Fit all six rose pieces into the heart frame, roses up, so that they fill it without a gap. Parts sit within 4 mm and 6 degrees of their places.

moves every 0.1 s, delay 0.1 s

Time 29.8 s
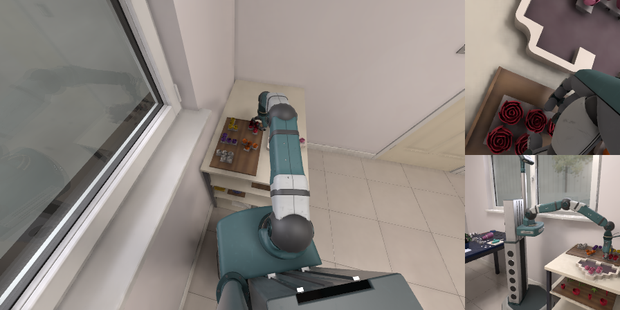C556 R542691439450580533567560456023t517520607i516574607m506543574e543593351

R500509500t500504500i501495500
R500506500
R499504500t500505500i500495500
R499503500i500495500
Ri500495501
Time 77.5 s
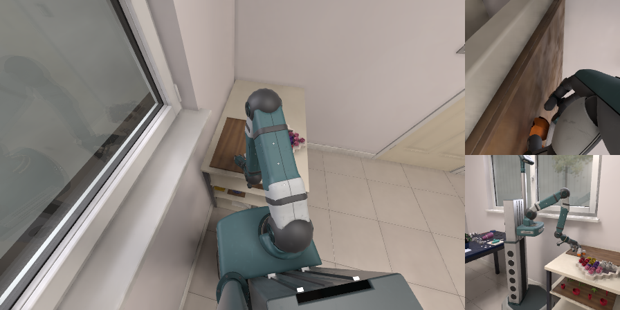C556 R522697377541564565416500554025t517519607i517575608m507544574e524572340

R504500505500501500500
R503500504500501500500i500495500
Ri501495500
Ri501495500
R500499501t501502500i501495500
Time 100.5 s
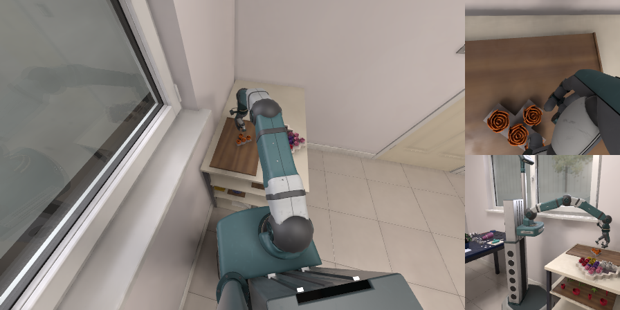C556 R516684418526580445466560572022t517521607i517573607m506544574e528588348

R499518501
R500517500
R500513500
R500510500t500505500i500495500
R501506500
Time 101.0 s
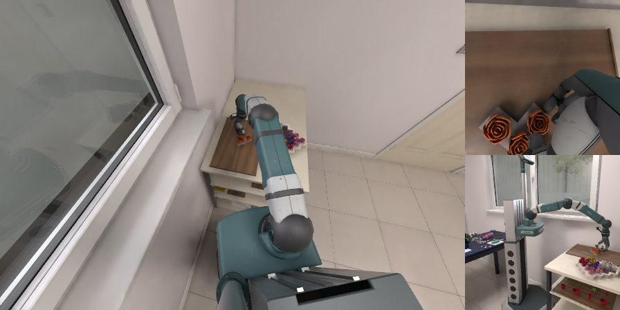C556 R516692418527580446464560571022t517521607i517573607m506544574e527593350

R501503500
R501502499i500495501
R500502499t500502500
R500502500i501495500
Rt501500500
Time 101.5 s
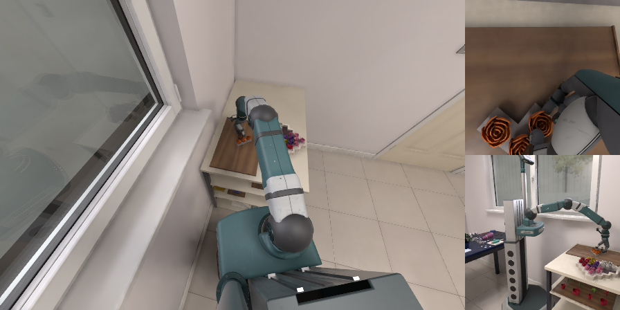C556 R516694418527580446464560571014t517526607i517566608m506544574e527593350

Rt501502499i501497498m500500499
Rt501506498i501494497m500500497
Rt500509496i501491495
Rm500500497
Rm500500497
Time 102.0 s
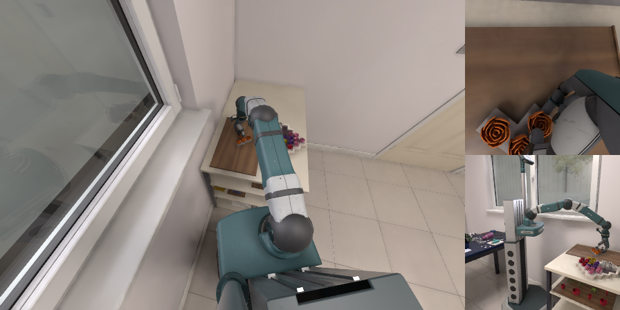C556 R516694418527580446464560571013t517526607i517565608m506544572e527594350

R500501500m500500497
Rm500500497
R500497500
R500491500m500500497
R500482500
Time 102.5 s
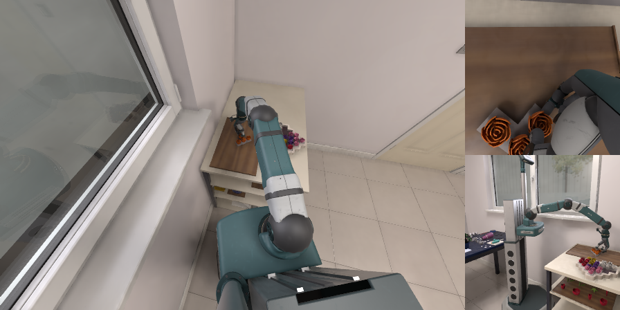C556 R516693418527580446464560571013t517527607i517565608m507544568e527592350

R500475500m500500497
R501472500500501500500
R504471500500503500500m500501498
R513475500500511500500
R524481500500521500500
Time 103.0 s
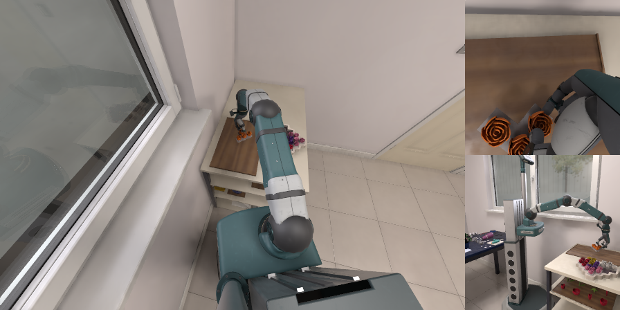C556 R517681418525580446467560573013t517527607i517565608m507544564e529584347

R539489502499533500500
R550496503499542500500
R559499505500549500500
R562500506500551500500
R565500507500552500500
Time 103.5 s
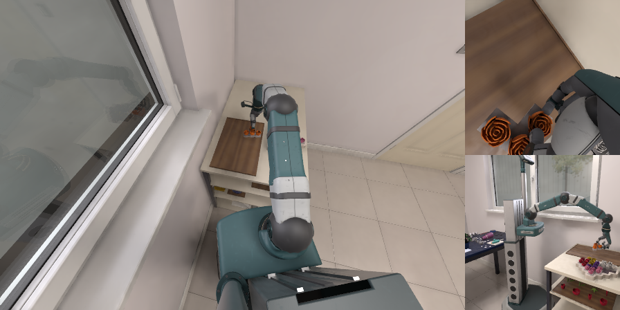C556 R539677419485580442520560577013t517527607i517565608m507545563e544580346

R567501509500552500500
R569502510500552500500
R571504510500552500500
R572505510500551500500
R572506509500549500500
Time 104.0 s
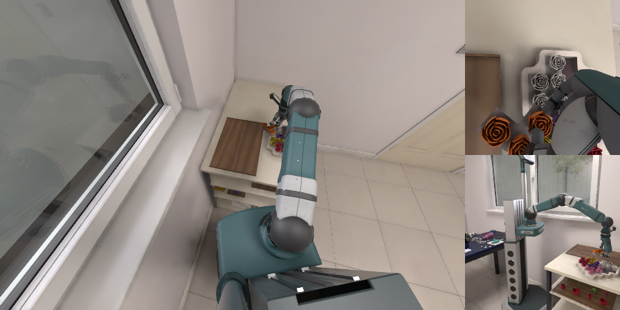C556 R572678425444580477574561530013t517527607i517565608m507545563e562587346

R563506508501543499500
R551506506501535499500
R533504504500522500500
R517503502500512500500
R506502501
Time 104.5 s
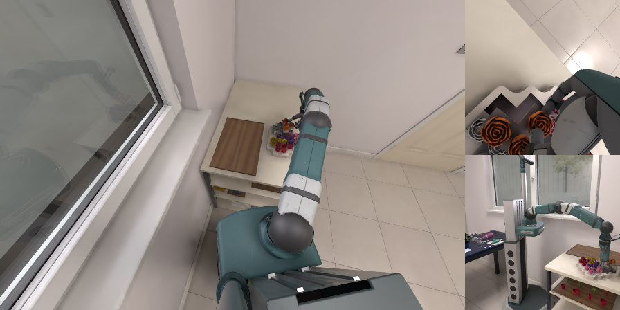C556 R598680429441580512578560482013t517527607i517565608m507545563e572599345

hold
hold
hold
R499502501
R499505501500501500500
R499510501
